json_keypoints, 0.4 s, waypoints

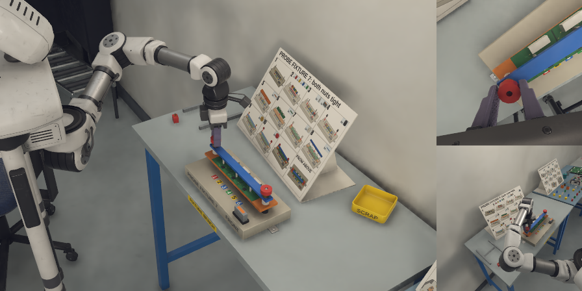R 660 -43 119, 0 0 -100, -23 -97 0, 30. Base. Camera 178 -1259 1097, 30 74 -61, 93 -37 0
{"arm": {"points": [660.0, -42.7, 239.4, 666.1, -18.0, 119.4, 654.7, -67.0, 119.3]}, "base": [0.0, 0.0, 0.000]}

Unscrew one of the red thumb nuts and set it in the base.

{"arm": {"points": [659.4, -42.3, 239.5, 652.5, -34.7, 119.5, 666.5, -49.0, 119.4]}, "base": [-0.1, 0.0, 0.000]}
